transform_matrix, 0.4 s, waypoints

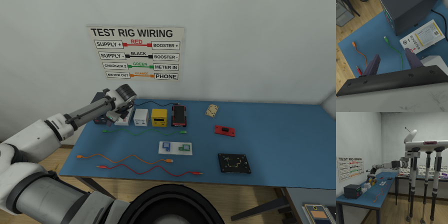R 684 296 124, 16 49 -86, 94 -33 -1, 69. Base. Camera 249 4 664, 67 3 -74, 5 -100 0
matrix: 0.290 0.943 0.162 0.684 0.805 -0.332 0.492 0.296 0.518 -0.012 -0.855 0.124; gripper: 0.069
base: 0.000 0.000 0.000

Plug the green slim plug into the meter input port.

matrix: 0.053 0.998 0.033 0.687 0.729 -0.061 0.682 0.377 0.682 -0.012 -0.731 0.052; gripper: 0.025
